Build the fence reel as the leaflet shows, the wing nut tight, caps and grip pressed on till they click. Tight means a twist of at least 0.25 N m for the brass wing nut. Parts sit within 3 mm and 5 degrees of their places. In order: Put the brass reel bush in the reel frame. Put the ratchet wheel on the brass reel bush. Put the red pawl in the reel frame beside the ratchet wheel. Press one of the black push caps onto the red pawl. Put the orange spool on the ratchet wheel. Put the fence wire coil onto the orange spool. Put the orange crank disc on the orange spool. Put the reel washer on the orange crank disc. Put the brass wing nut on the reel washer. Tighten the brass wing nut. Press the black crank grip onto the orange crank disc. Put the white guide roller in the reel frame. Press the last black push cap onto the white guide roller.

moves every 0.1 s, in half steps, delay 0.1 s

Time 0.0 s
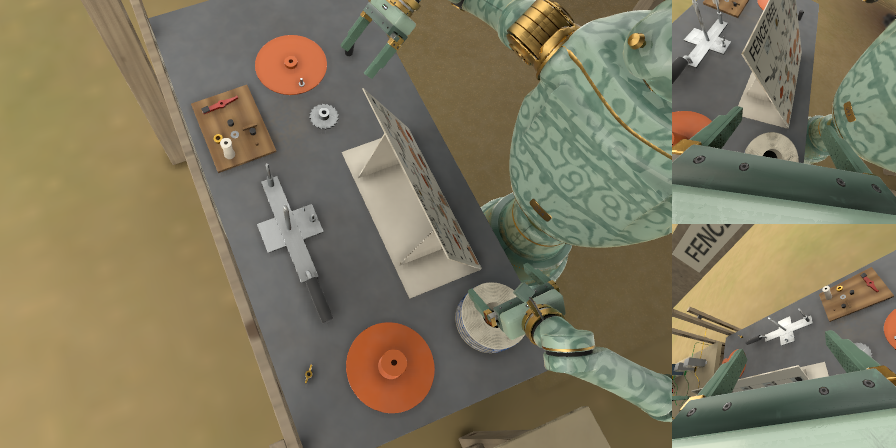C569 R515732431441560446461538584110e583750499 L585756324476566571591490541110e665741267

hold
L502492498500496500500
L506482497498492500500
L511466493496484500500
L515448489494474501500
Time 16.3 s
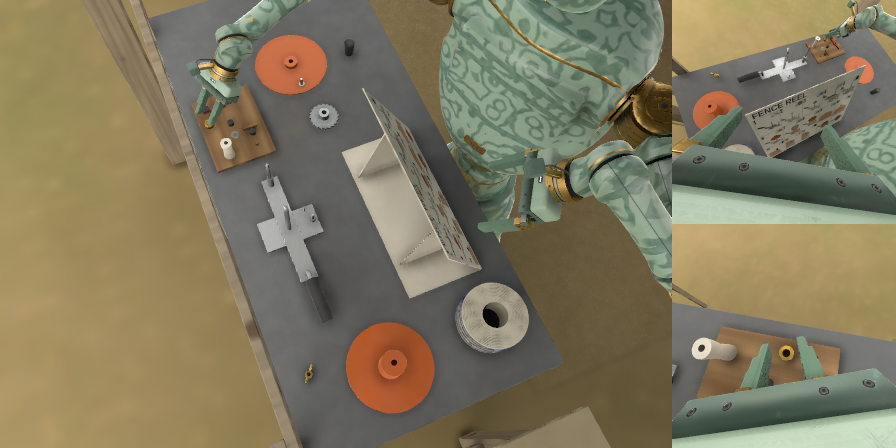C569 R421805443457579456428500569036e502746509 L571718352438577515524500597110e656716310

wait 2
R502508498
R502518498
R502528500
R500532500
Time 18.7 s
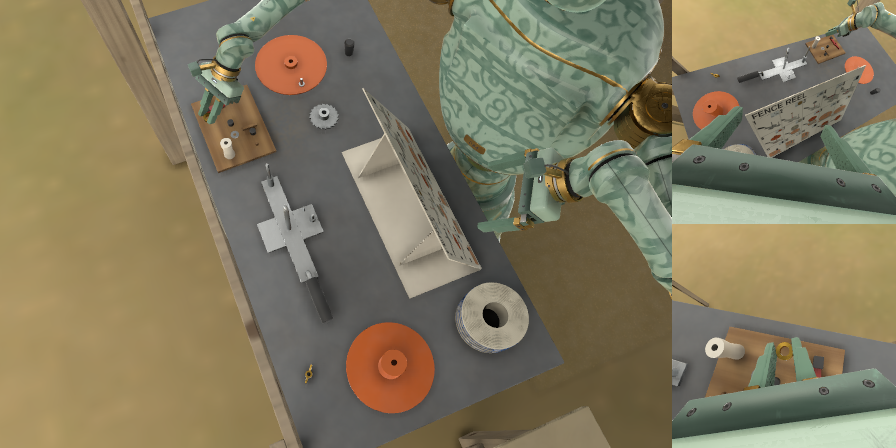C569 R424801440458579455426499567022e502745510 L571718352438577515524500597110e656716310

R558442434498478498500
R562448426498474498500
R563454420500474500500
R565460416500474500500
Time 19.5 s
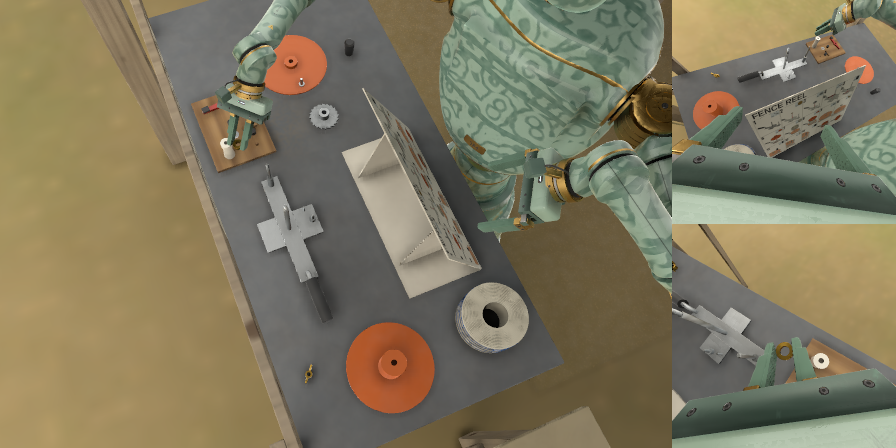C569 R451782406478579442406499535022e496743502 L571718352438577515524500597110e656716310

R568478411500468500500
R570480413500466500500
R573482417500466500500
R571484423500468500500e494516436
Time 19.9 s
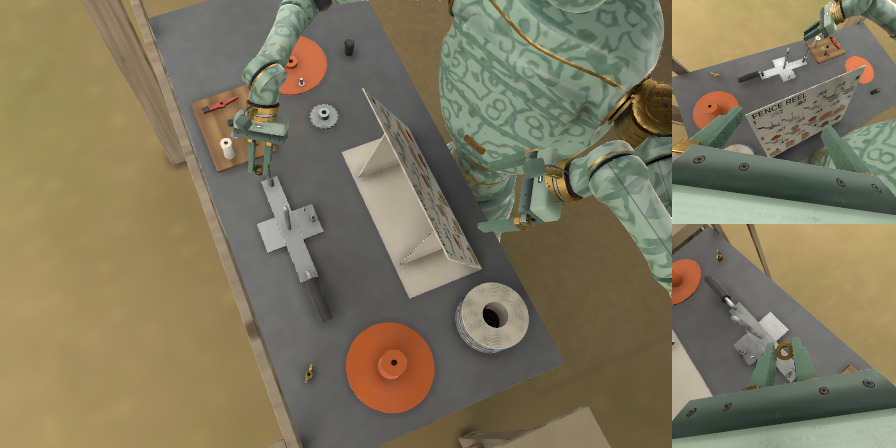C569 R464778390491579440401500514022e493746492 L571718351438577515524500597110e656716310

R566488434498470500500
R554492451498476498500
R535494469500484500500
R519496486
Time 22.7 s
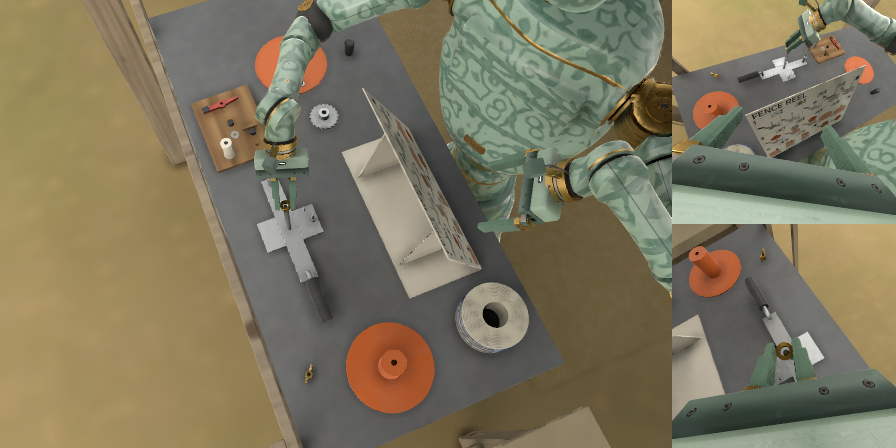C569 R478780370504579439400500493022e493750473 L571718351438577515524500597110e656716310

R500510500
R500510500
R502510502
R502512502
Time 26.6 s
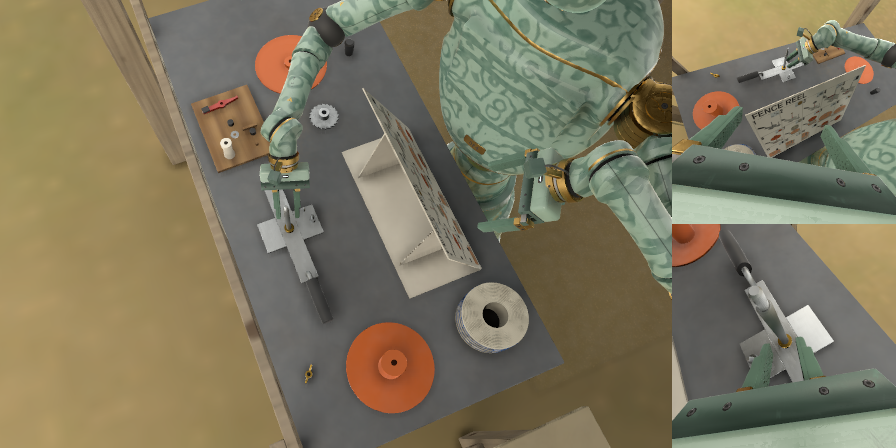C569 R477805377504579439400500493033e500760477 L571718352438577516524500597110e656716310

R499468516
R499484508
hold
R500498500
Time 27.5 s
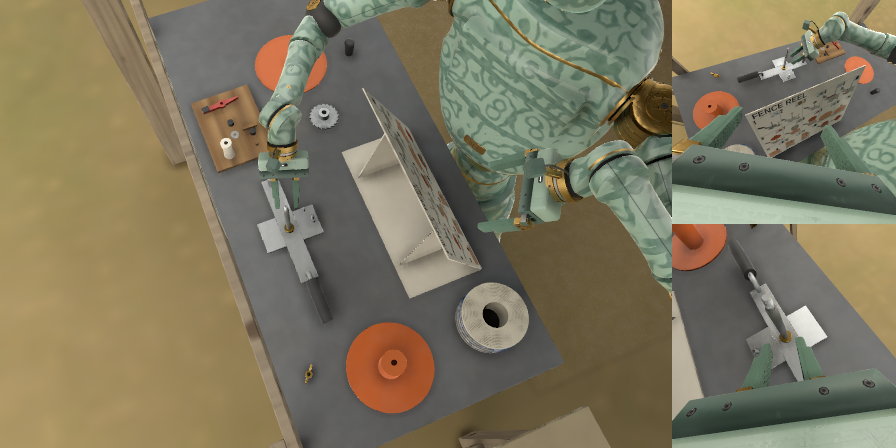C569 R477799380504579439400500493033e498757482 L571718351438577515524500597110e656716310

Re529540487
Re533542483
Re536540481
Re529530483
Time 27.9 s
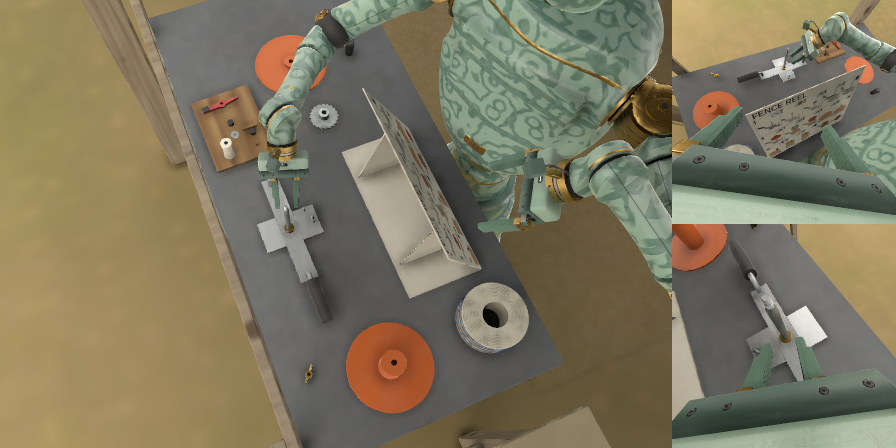C569 R477799379505579438400500493033e503764479 L571718351438577515524500597110e656716310

hold
hold
hold
R507496513500502500500
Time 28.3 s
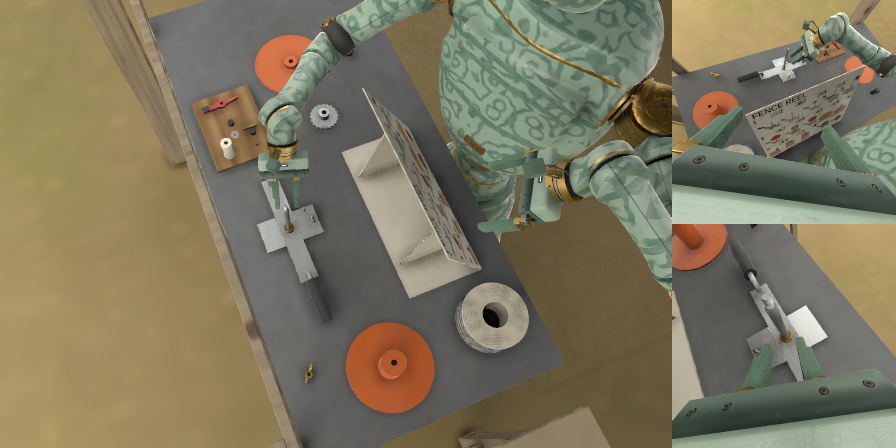C569 R477799379504579439400500493033e507767477 L571718351438577515524500597110e656716310

R517492531502504500510
R525492558502506500500
R533492579502506500500e519500581
R537498595504508500500e529496594
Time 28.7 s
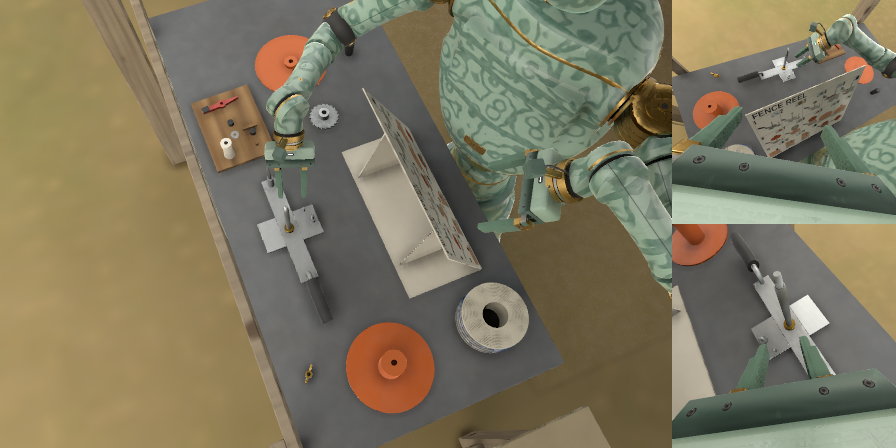C569 R482798390502580439400500496043e509767489 L571719351438577516524500597110e656716310

R533504603506508499500e533486601
R530508608506508499500e538478605
R528510610504508500500e546474604
R526514610504508500500e551470600
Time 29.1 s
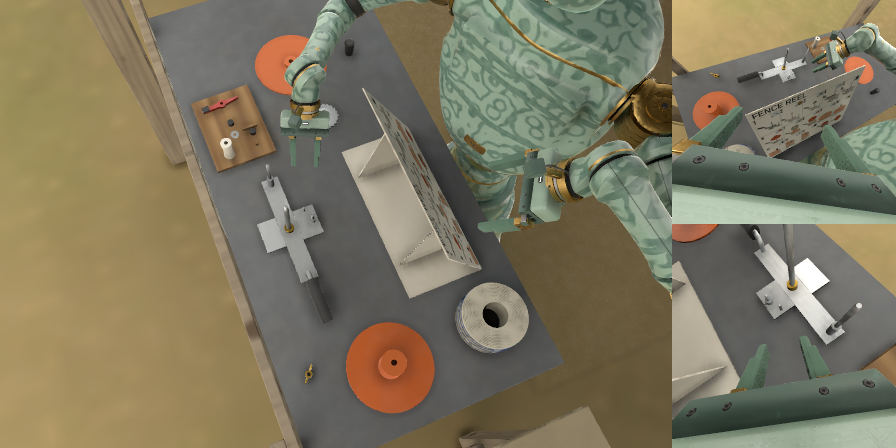C569 R488799409498581442400499502043e515765505 L571718351437576516524500597110e657716310

R524516610506510497500e559466593
R522516610506510497500e568464584
R522516610506510499500e579466577
R523516604506508499500e584470567
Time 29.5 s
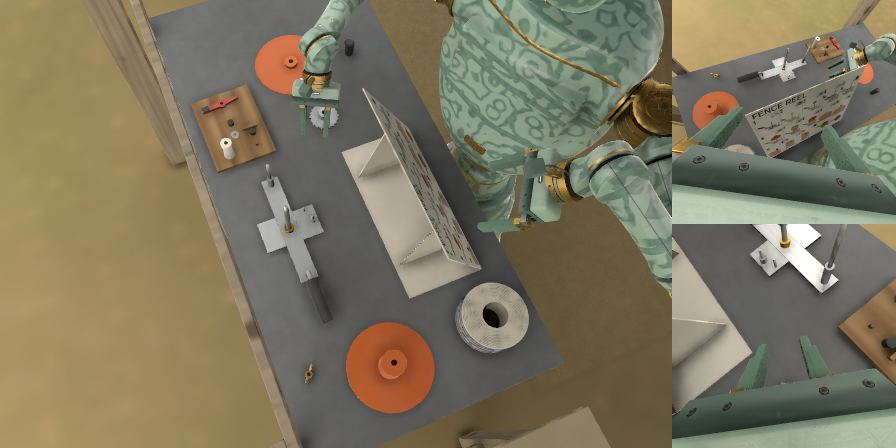C569 R493801432495583444400500508043e527758524 L571718351437576516524500597110e656716310

R523514594504508500500e581472553
R519512573504506500500
R513508551504504500500
R506504526
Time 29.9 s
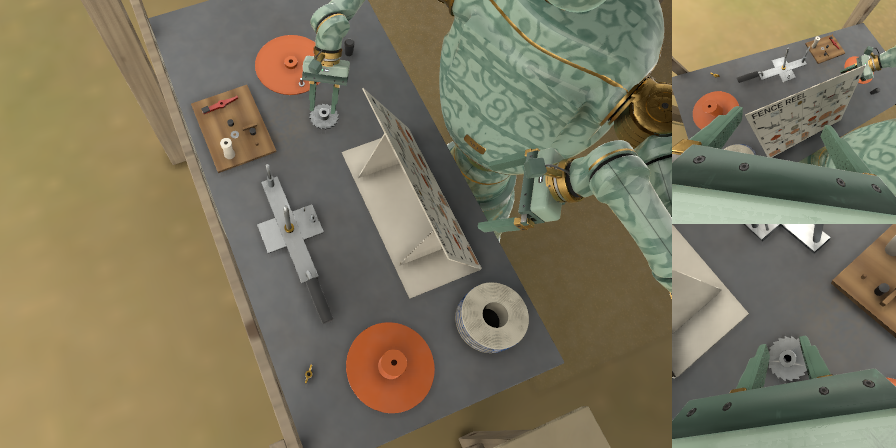C569 R498804449493584447401500513043e544752536 L571718352438577516524500597110e656716310

hold
hold
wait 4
R500506500
R500514500
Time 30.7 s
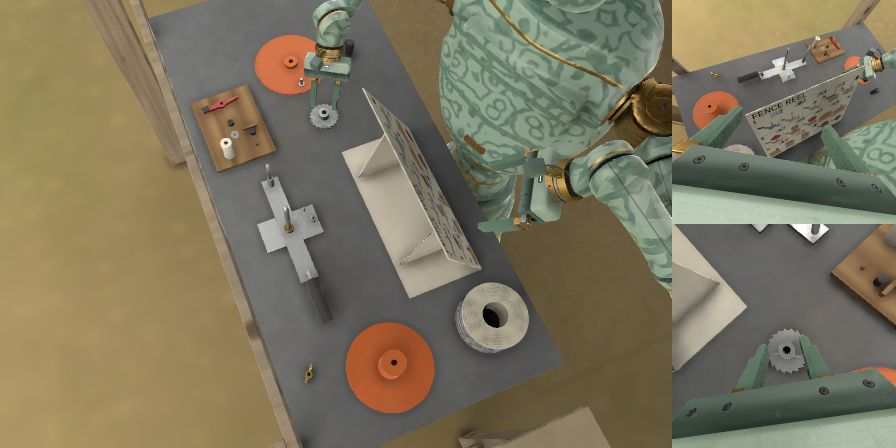C569 R498804451493585448401500513043e546751537 L571718352438577515524500597110e656716310

R502524498
R500530498
R500532498
R500530500
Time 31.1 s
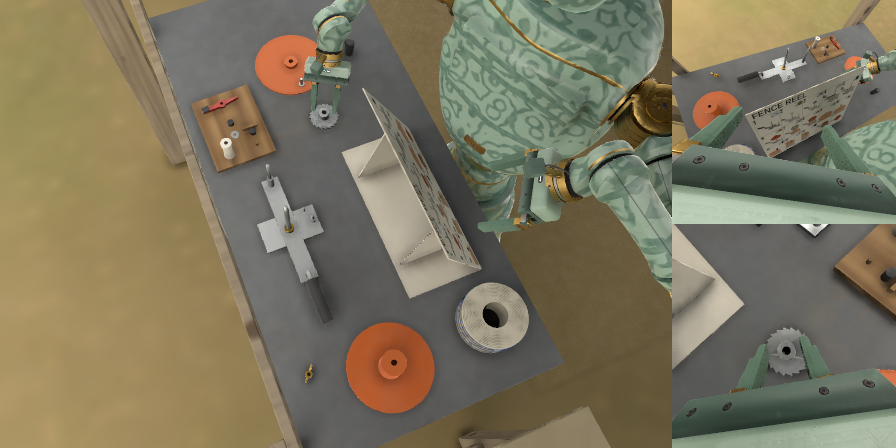C569 R498809451493585448401500513043e547753536 L571718352438577515524500597110e656716310

R500522500
R500514502
R500506500
hold
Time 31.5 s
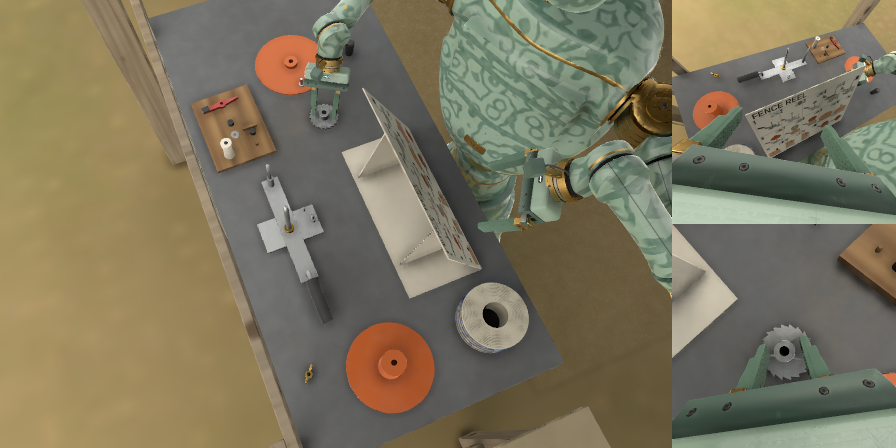C569 R498814451493585448401500513043e547755535 L571718352438577515524500597110e656716310

hold
R500500502500502500460
R502500502500502500460
R502498500500500500473
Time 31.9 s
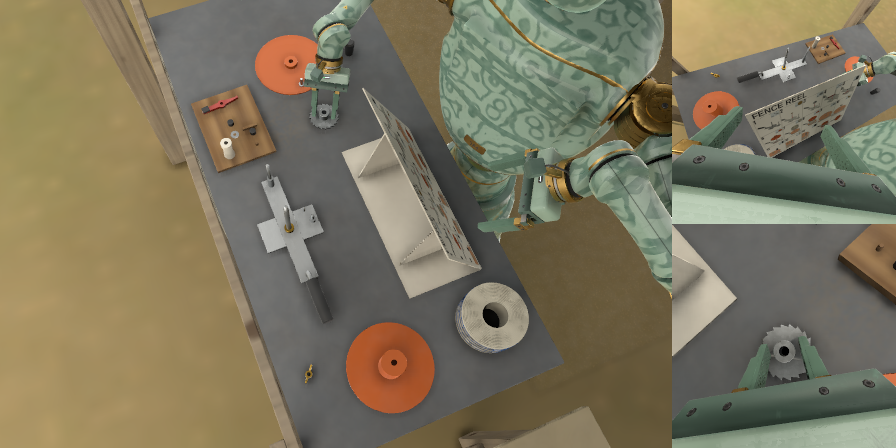C569 R498814451492585448401500514027e548755535 L571718352438577515524500597110e656716310

hold
hold
hold
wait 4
R500486502
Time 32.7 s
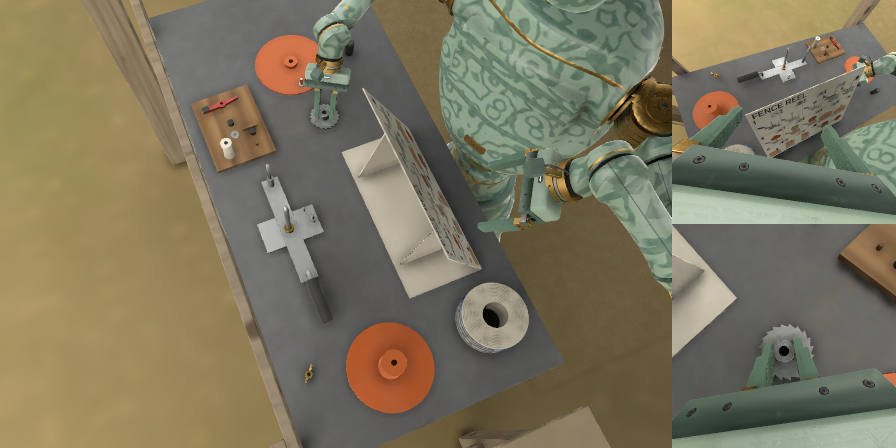C569 R498814451492585448401500514027e547755535 L571718352438577515524500597110e656716310

R500474500
R498460496
R495448490500498500500
R485442471500496500500
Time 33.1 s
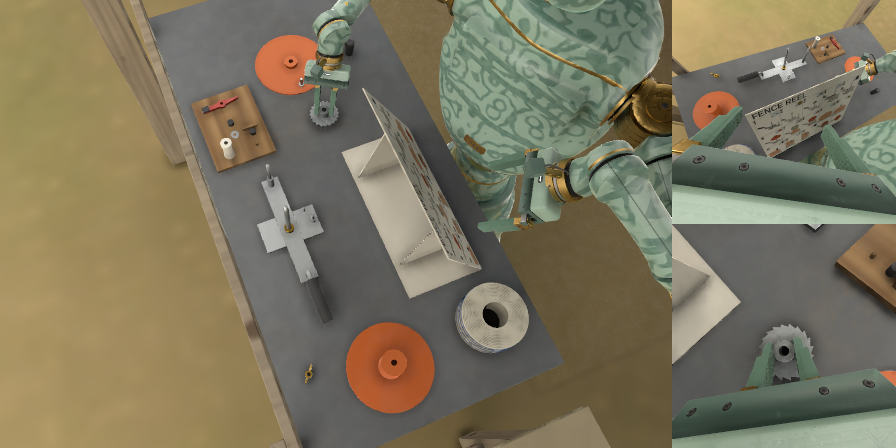C569 R498808450492585448401500514027e545752536 L571718352438577515524500597110e656716310

R477446450500494500500
R469450428498490500500
R466450415498488500500
R465446407498488500500e394496437
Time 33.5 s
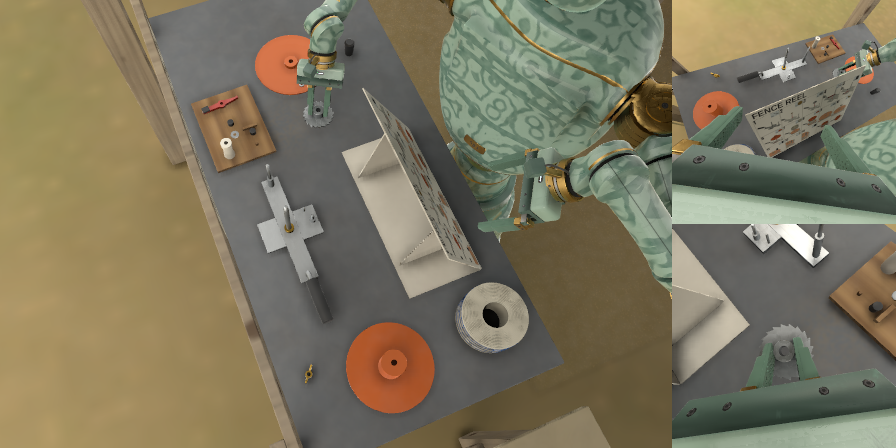C569 R494799441495585447400500509027e533751533 L571718352438577515524500597110e656716310

R469444406498488500500e401494429
R473442406500490500500e411496422
R473442406500492500500
R475442404498492500500
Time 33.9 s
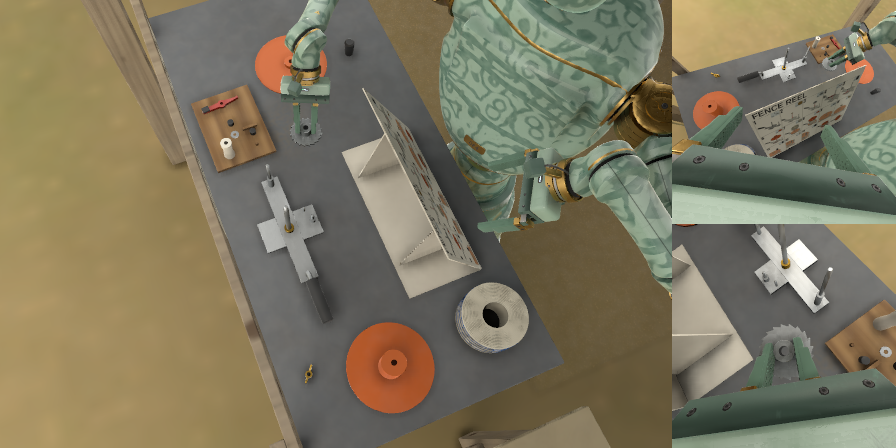C569 R486786419499585448400500501027e507750513 L571718352438577515524500597110e656716310

R477444402498490500500
R479446399498492500500
R481450397498494500500
R485460397498494502500
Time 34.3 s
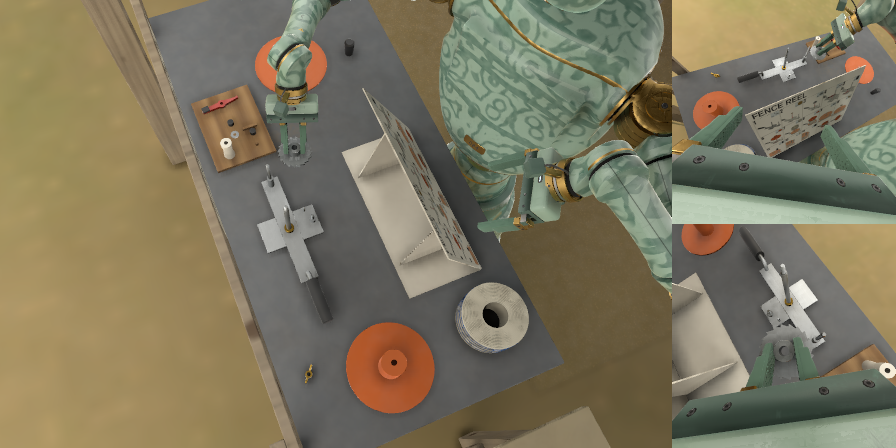C569 R481777402502585448400501496027e498750497 L571718352438577515524500597110e656716310

R487470397498494502500e480500387
R489488401e490504394
R494506408498496500500e500506408
R496516432
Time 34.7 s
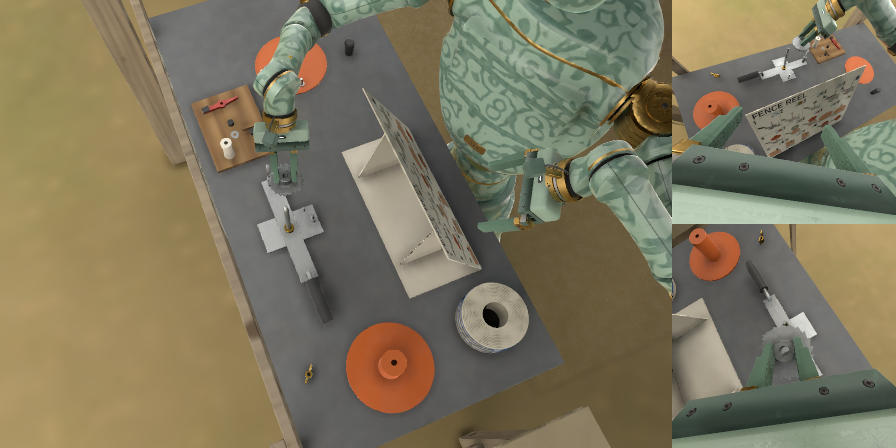C569 R478771381504585448400500493027e493750475 L571718351438577515524500597110e656716310

R500516458
R502512482
hold
hold
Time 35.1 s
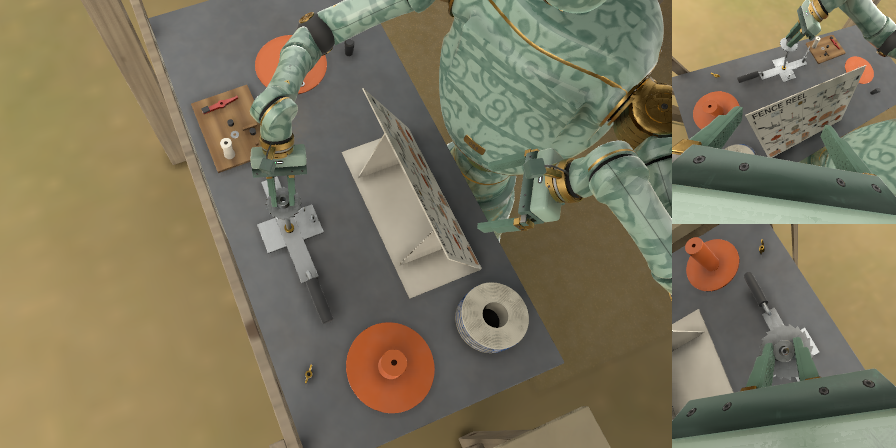C569 R477775370505585447400500491027e494751465 L571718351438577515524500597110e656716310

hold
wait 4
R502502502
R502504502
R504506502
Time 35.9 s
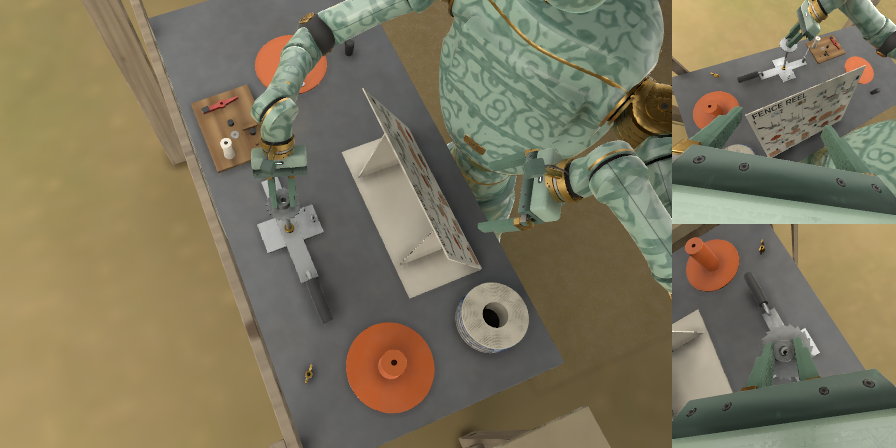C569 R477775370505585447400500491027e494752465 L571718351438577515524500597110e656716310

R504506504500502500500
R504508504
R502508502
R502508500
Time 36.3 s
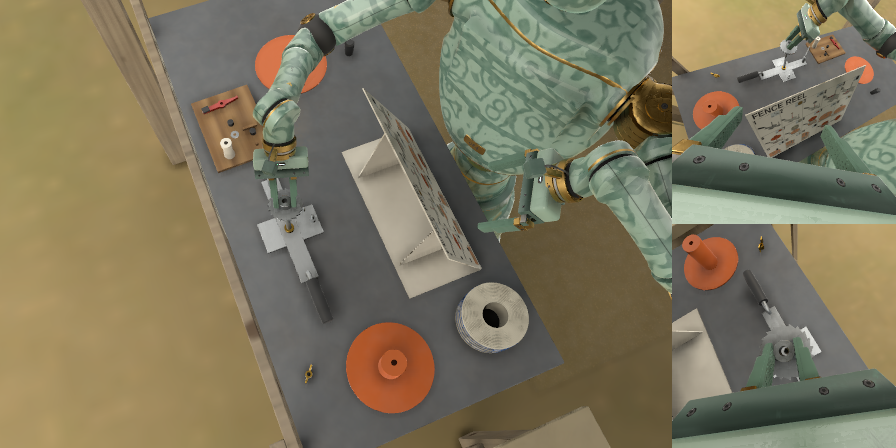C569 R478777371504585447400500492027e495753466 L571718351438577515524500597110e656716310

R500508500
R500508502
R502508502
R502508502
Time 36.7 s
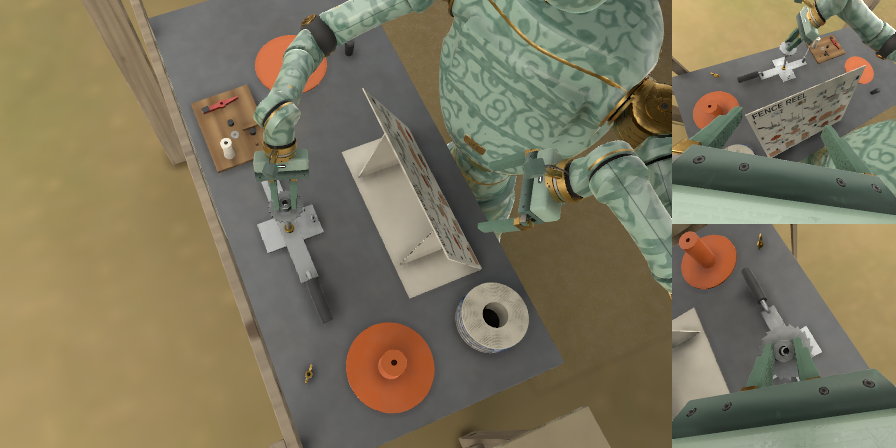C569 R478779371504585447400500492027e495754466 L571718351438577515524500597110e656716310

R500508500
R500506500
R502506502
R502508502
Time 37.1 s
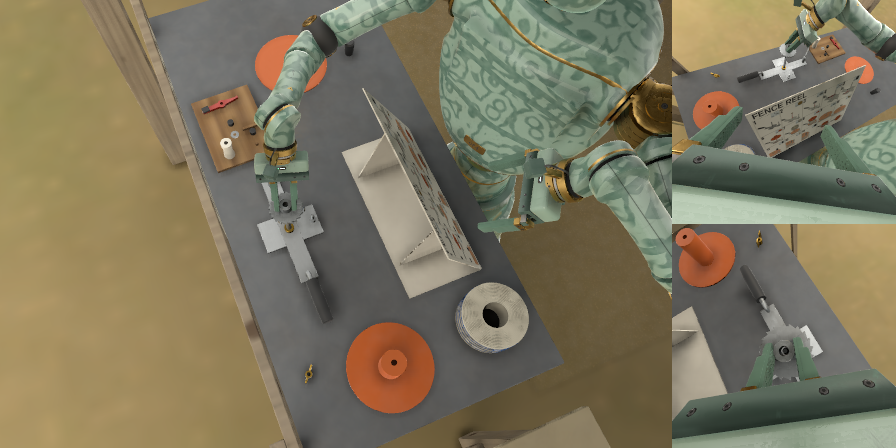C569 R478781371504585447400500492027e496755466 L571718351438577515524500597110e656716310

R500508502
R502508502
R502504502
hold
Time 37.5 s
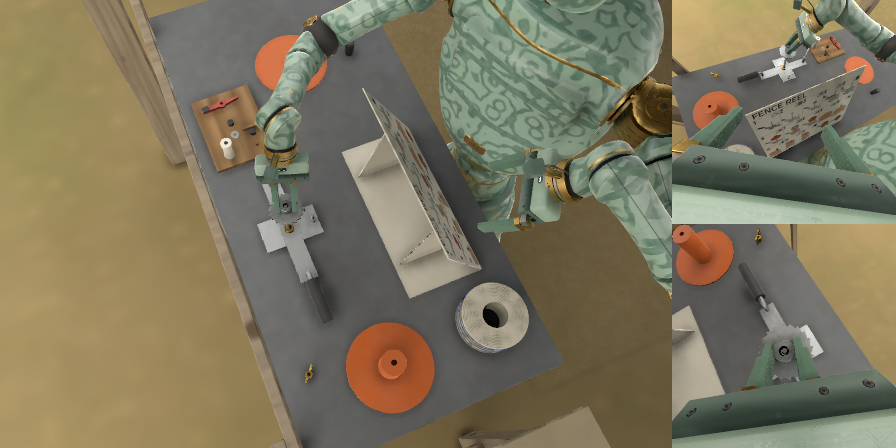C569 R478783371504585447400500492027e496755466 L571719351438577515524500597110e656716310

hold
hold
R502508502
R502520502
R502538500
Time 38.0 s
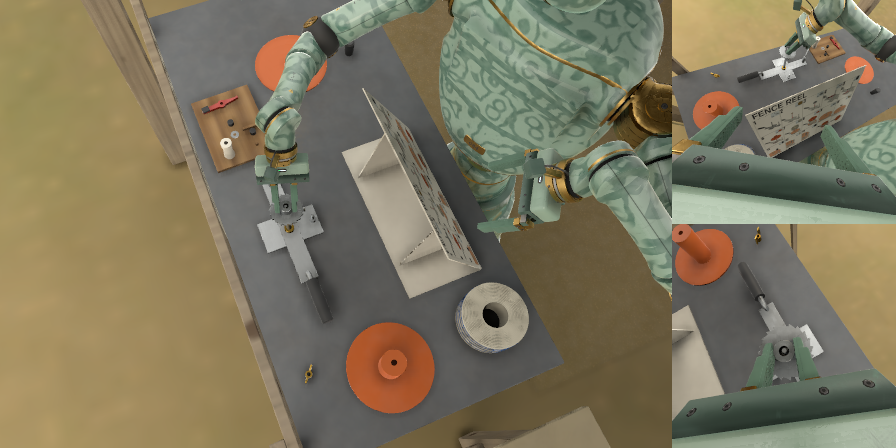C569 R478785371504585447400500492027e497756467 L571718351438577515524500597110e656716310

R502552500
R500562502
R500564502e526530500
R502564502
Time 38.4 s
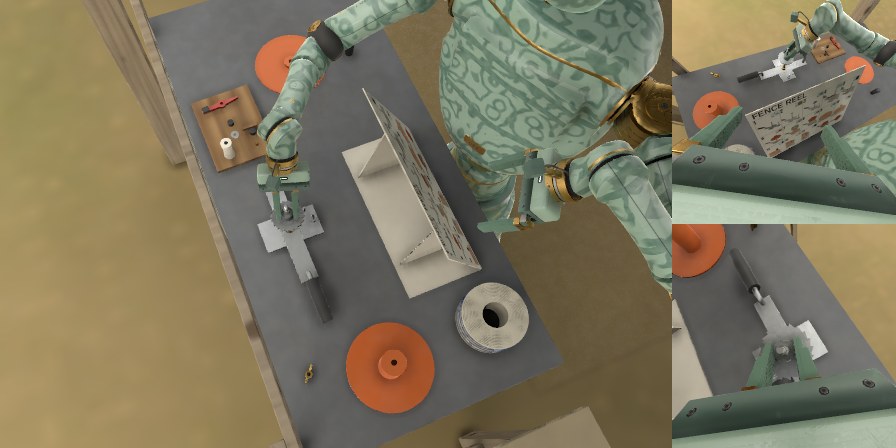C569 R478795371504585447400500492027e500760467 L571719351438577515524500597110e656716310

R502560500
R500550500
R500536500
R500520502
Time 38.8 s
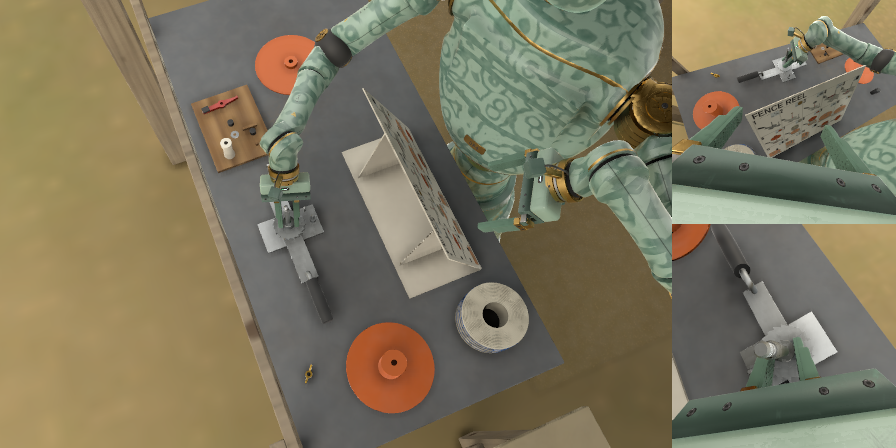C569 R478809371504585447400500492027e505765466 L571719351438577515524500597110e656716310

R502510502
hold
hold
hold
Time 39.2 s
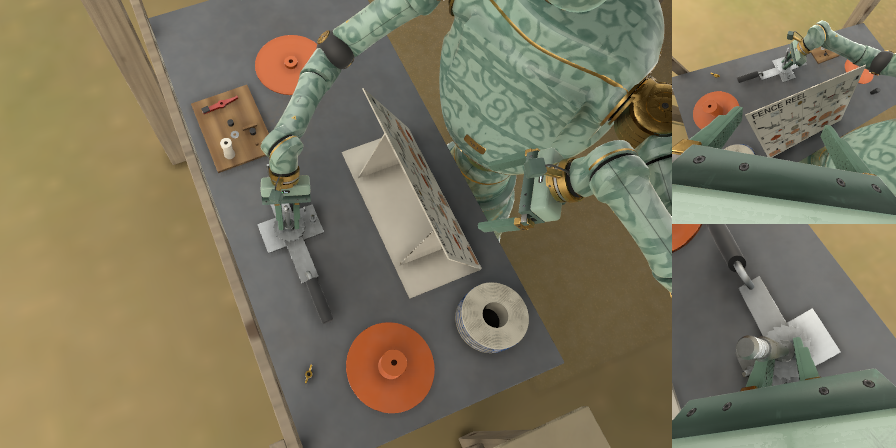C569 R478811371504585447400500492027e505766466 L571719351438577515524500597110e656716310

R500498500500500500500
hold
hold
hold
R500500500500500500510
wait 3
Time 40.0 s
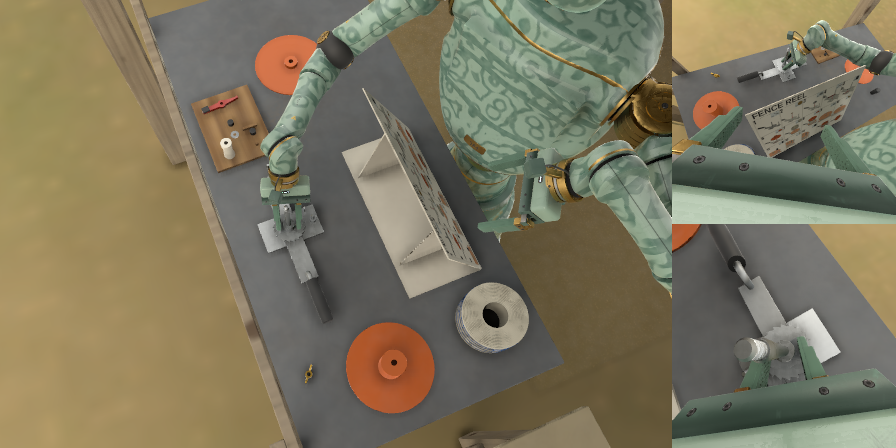C569 R478811371504585447400500492037e505766465 L571718351438577515524500597110e656716310

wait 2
R501492506
R501484514
R500464524
R499444532
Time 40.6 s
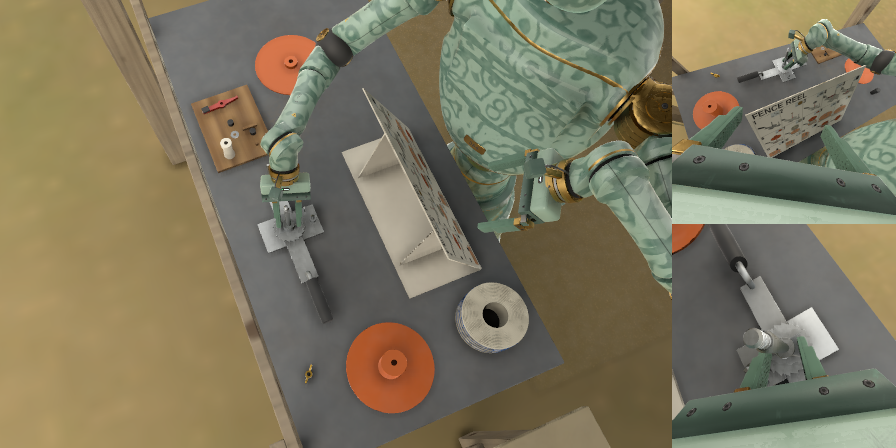C569 R478808372504585447400500492037e505765467 L571718351438577515524500597110e656716310

R497422536
R497410538
R497402538
R497400538e474462528
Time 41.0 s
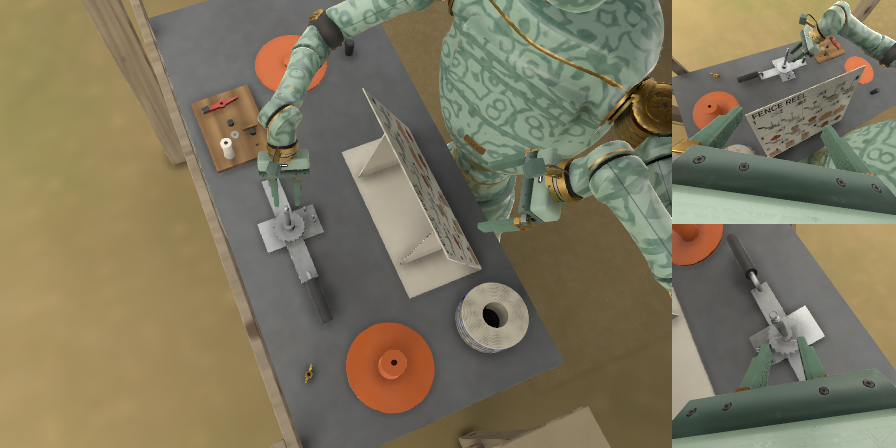C569 R477789381504585447400500492037e498757477 L571718351438577516524500597110e656716310

R497398536
R497398532
R497402530
R495412531
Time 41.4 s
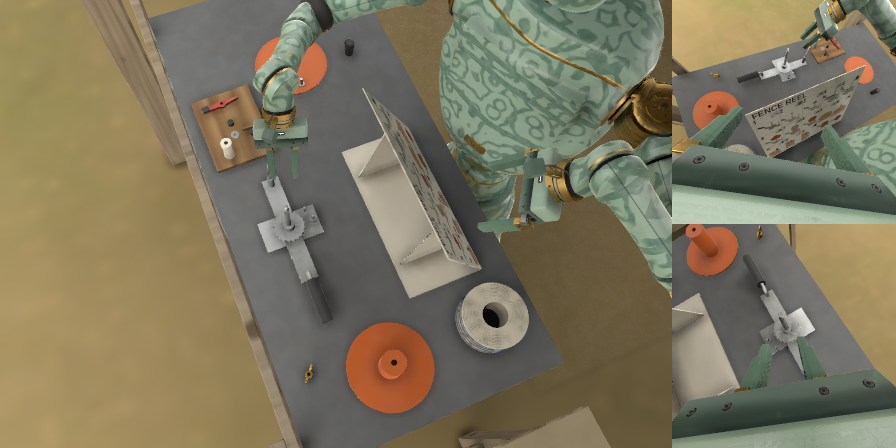C569 R477771387504585447400499492037e494751481 L571718351438577516524500597110e657716310

R494434527
R498456518
R499478510
hold
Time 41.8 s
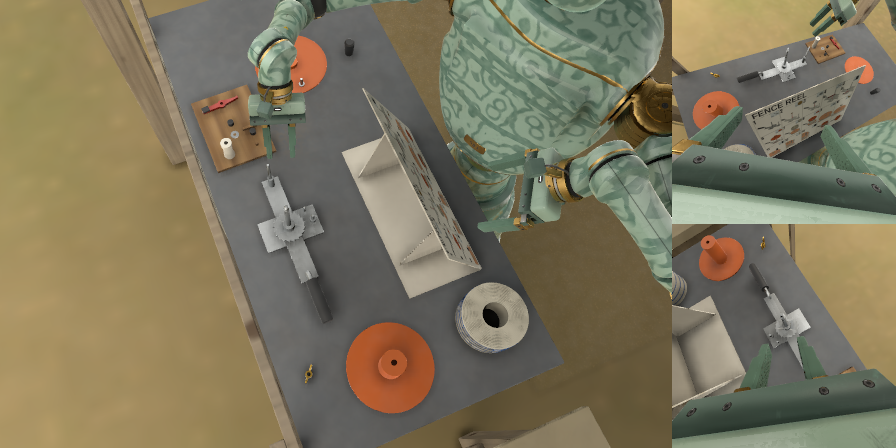C569 R476758392504585447400500492037e491743484 L571718352438577515524500597110e657716310

R500500500
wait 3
B499498500
B496491500
B491481500
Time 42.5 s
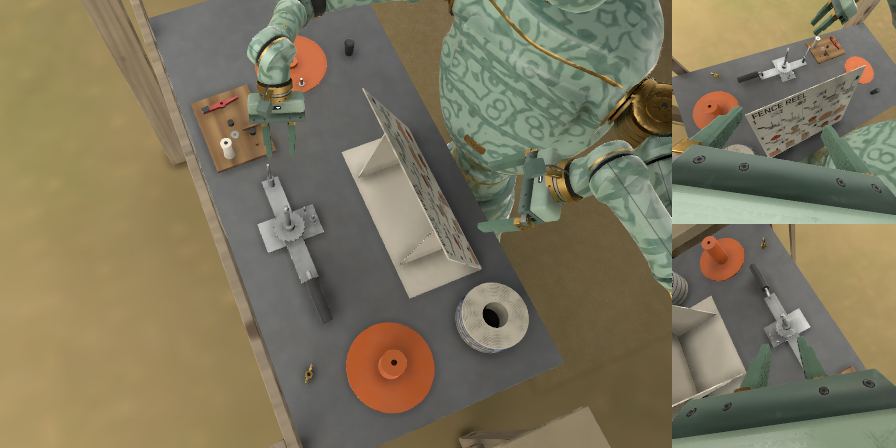C569 R476758392504585447400500492037e490743485 L571719352438577516524500597110e656716310

B487471500
B484465500
B483462500
B483462500
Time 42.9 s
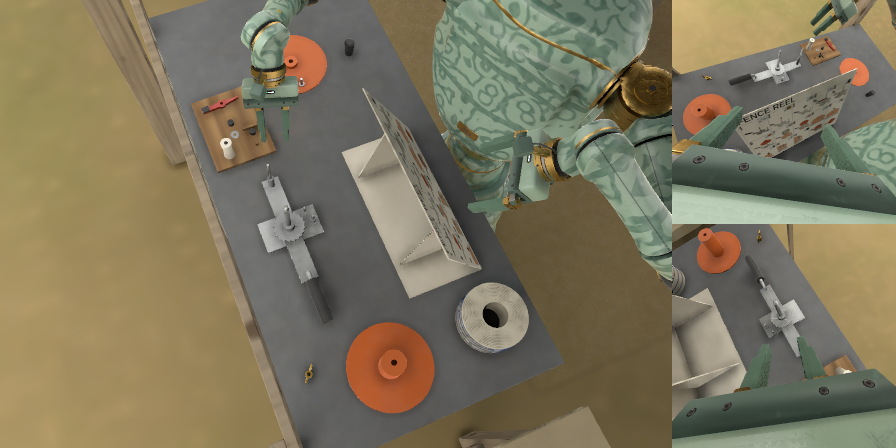C569 R471758406504585447400500492037e484743500 L566718365438577515524500597110e650716325

B484465500
B487472500
B491480500
B495489500
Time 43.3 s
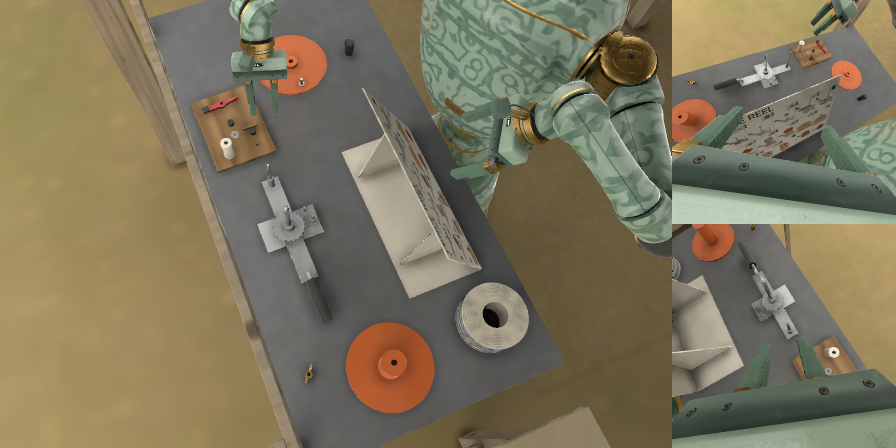C569 R465758420504584447400500492037e479743512 L560718379438577515524500597110e645716338

hold
hold
hold
hold
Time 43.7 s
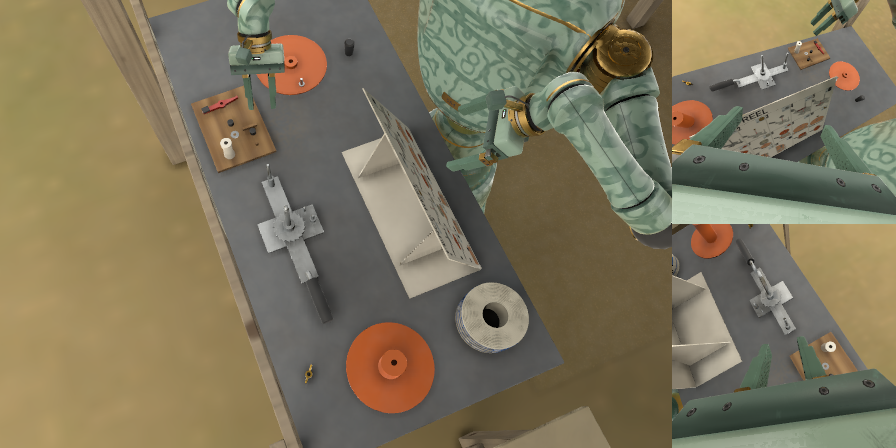C569 R465758421504585447400500492037e479743513 L560719380438577515524500597110e645716339

hold
hold
hold
R500502500 L500502500
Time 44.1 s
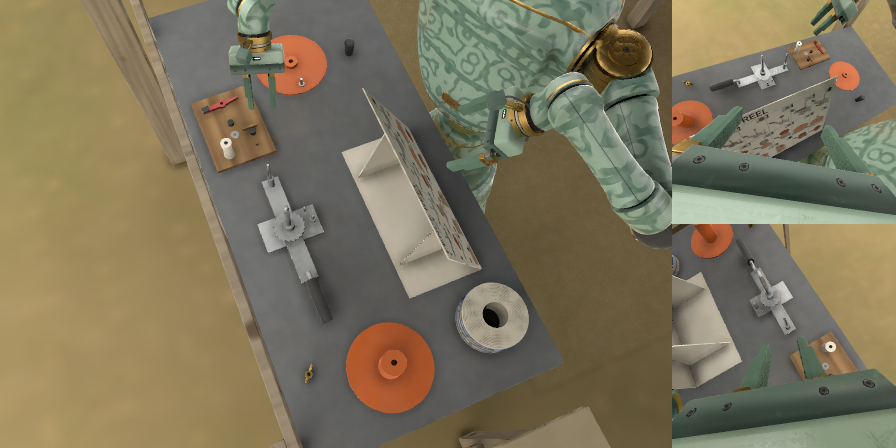C569 R465758421504585447400500492037e479743513 L560718380438577515524500597110e645716339

R500512500e493496509 L500510500e502508498
R500526500e487498513 L500526500e502520496
R500542500e485510515 L500542500e501534494
R500552500e489522513 L500552498e501542494
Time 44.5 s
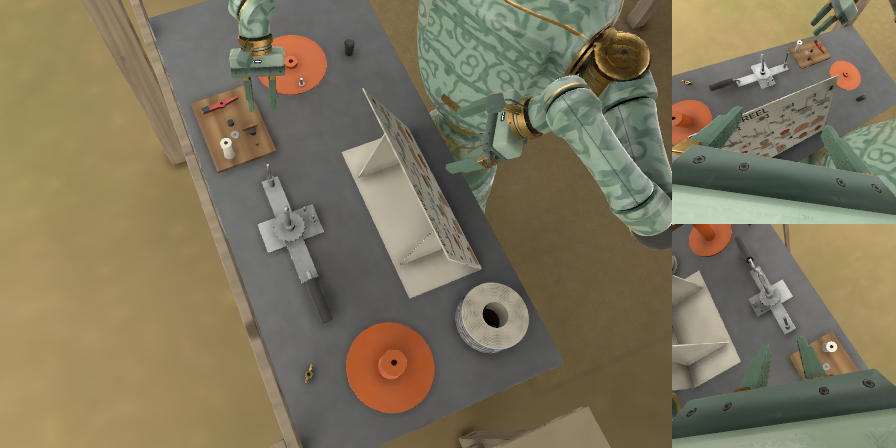C569 R465761421504585447400500492037e478742515 L560721380438577515524500597110e645718339

R502554500e491528511 L500554498e501544494
R502548502e491530507 L500548500e499542492
R500544502e490532505 L500544502e495542492
R500542500e490532503 L500542502502500500500e495542490
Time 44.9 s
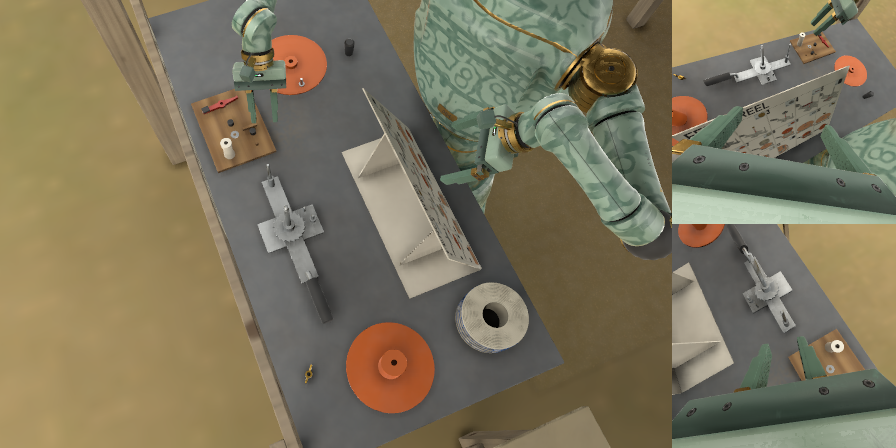C569 R465774421504585447400500492037e475750518 L560734380438577515524500597110e645730337

R500542500e490532503 L500544500e495542490
R502542502e490532505 L502542500500500500500e495542490
R502534502e490530503 L502534502e491538491
R500518502e490520503 L502520504e491526491
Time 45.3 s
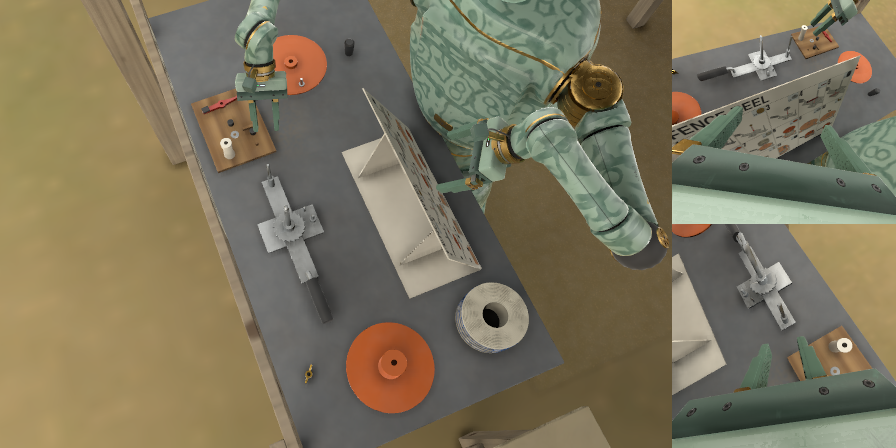C569 R465782421504585447400500492037e474755518 L560742380438577516524500597110e645737335

L502506504
hold
R502498502
hold
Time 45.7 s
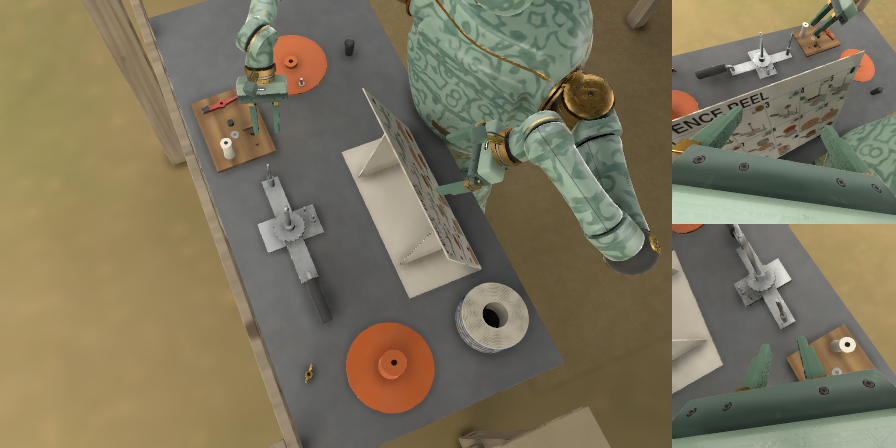C569 R464784421504585447400500492037e472757519 L560744380438577516524500597110e643740334

hold
hold
R498500502500504498500
R494502505501510494500
